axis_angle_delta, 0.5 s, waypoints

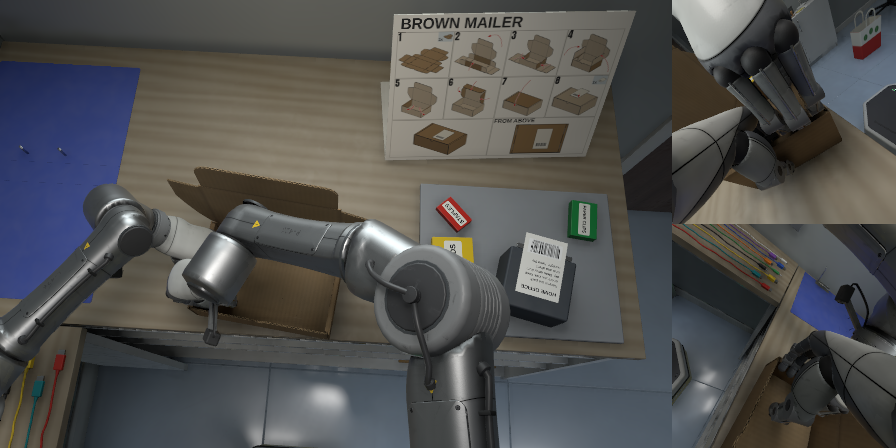R 548 105 954, 0 -25 -97, 16 96 -25, 48, tips 13 18 134, 24 83 135, 6 82 135, -11 84 132. L 622 139 891, -1 0 -100, 8 100 0, 4, tips 17 -42 132, 22 -61 134, 6 -62 135, -10 -63 130. Base. Camera 378 -117 1882, 33 2 -94, 6 -100 0

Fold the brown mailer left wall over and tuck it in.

right position: 0.0 -0.4 -1.7; rotation: -0.95 0.31 0.07 0.5; gripper: 5.1; thumb: 0.0 0.0 0.0; index: 0.1 0.1 0.0; middle: 0.1 0.4 0.2; ring: 0.0 0.0 0.0
left position: 0.0 -0.1 -0.6; rotation: -0.31 0.11 0.94 0.3; gripper: 0.0; thumb: -0.6 -3.4 -1.7; index: -0.1 2.0 -0.8; middle: 0.0 0.9 -0.5; ring: -0.1 0.6 -0.2
base: 0.0 0.0 0.0
